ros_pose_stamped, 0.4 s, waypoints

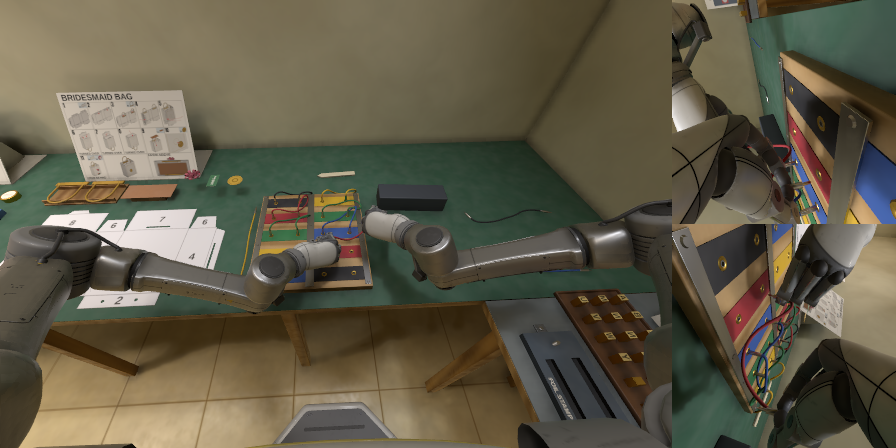R 610 -143 106, 84 -22 -49, 25 97 0, 0, tips 18 42 122, 19 58 125, 7 48 68, -11 47 60. L 567 14 61, 88 0 -48, 1 100 0, 0, tips 19 -44 123, 20 -60 124, 7 -48 68, -11 -46 61. Base. Head -2 49. Camera 134 -4 629, 66 -3 -75, -4 -100 0
right_pose: {position: {x: 0.6100, y: -0.1435, z: 0.1059}, orientation: {x: 0.108, y: 0.856, z: -0.064, w: 0.501}}
right_gripper: {position: 0.0000}
right_thumb: {thumb_x: 0.0183, thumb_y: 0.0424, thumb_z: 0.1219}
right_index: {index_x: 0.0193, index_y: 0.0578, index_z: 0.1246}
right_middle: {middle_x: 0.0068, middle_y: 0.0483, middle_z: 0.0677}
right_ring: {ring_x: -0.0108, ring_y: 0.0465, ring_z: 0.0604}
left_pose: {position: {x: 0.5671, y: 0.0140, z: 0.0611}, orientation: {x: 0.003, y: 0.860, z: 0.000, w: 0.510}}
left_gripper: {position: 0.0000}
left_thumb: {thumb_x: 0.0186, thumb_y: -0.0443, thumb_z: 0.1228}
left_index: {index_x: 0.0202, index_y: -0.0598, index_z: 0.1241}
left_middle: {middle_x: 0.0070, middle_y: -0.0485, middle_z: 0.0680}
left_ring: {ring_x: -0.0108, ring_y: -0.0458, ring_z: 0.0606}
base: {forward: 0.0000, left: 0.0000, turn_left: 0.000}
head: {pan: -0.040, tilt: 0.848}

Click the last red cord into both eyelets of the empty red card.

right_pose: {position: {x: 0.6061, y: -0.1426, z: 0.1006}, orientation: {x: 0.104, y: 0.856, z: -0.060, w: 0.503}}
right_thumb: {thumb_x: 0.0212, thumb_y: 0.0531, thumb_z: 0.1165}
right_index: {index_x: 0.0208, index_y: 0.0496, index_z: 0.1205}
right_middle: {middle_x: 0.0068, middle_y: 0.0483, middle_z: 0.0683}
right_ring: {ring_x: -0.0108, ring_y: 0.0468, ring_z: 0.0611}
left_pose: {position: {x: 0.5652, y: 0.0138, z: 0.0574}, orientation: {x: 0.005, y: 0.863, z: -0.001, w: 0.506}}
left_thumb: {thumb_x: 0.0206, thumb_y: -0.0552, thumb_z: 0.1178}
left_index: {index_x: 0.0212, index_y: -0.0504, index_z: 0.1191}
left_middle: {middle_x: 0.0069, middle_y: -0.0485, middle_z: 0.0679}
left_ring: {ring_x: -0.0108, ring_y: -0.0451, ring_z: 0.0609}
base: {forward: -0.0001, left: 0.0000, turn_left: 0.000}
